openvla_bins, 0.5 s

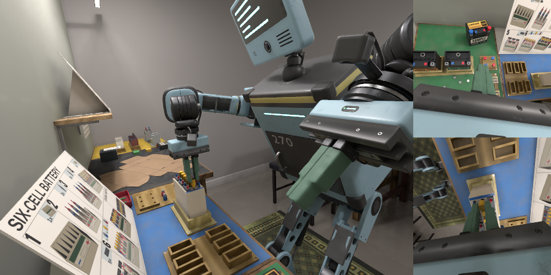R -43 119 600, 10 97 22, -89 18 -42, 12. L 109 66 227, -63 78 2, -21 -20 96, 0. Base. Camera 408, -10 -97 -22

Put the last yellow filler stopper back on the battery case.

129 137 130 128 128 128 0 128 128 128 128 128 128 1 128 128 128
